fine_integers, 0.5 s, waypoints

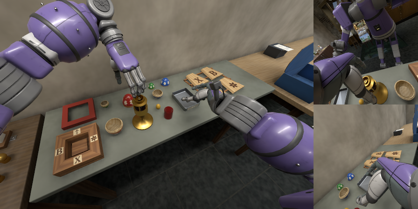R 489 -204 968, 60 53 -60, 65 -76 -1, 44, tips 15 6 124, 15 87 126, 6 43 74, -10 41 66. L 499 36 1028, -7 3 -100, 82 57 -4, 85, tips 15 3 125, 21 -96 125, 4 -97 125, -12 -97 122. Base. Head -10 49. Camera 169 -13 1294, 65 -11 -75, -17 -99 0
48950,-20375,96799,-23976,-8850,-11851,4439,1520,595,12401,1533,8725,12554,599,4342,7418,-1004,4074,6614,49886,3648,102764,-14293,-27150,44,8473,1511,302,12456,2096,-9637,12515,409,-9705,12523,-1244,-9734,12156,0,0,0,-1677,8479

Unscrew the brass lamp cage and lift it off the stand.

46110,-6617,89989,-22249,-11439,-11011,4436,1527,590,12398,1564,8737,12520,601,4349,7469,-1003,4090,6625,49430,99,105531,-22520,-21903,0,8461,1533,302,12391,2091,-9642,12512,409,-9724,12523,-1248,-9717,12158,-9,-7,0,-1685,8478
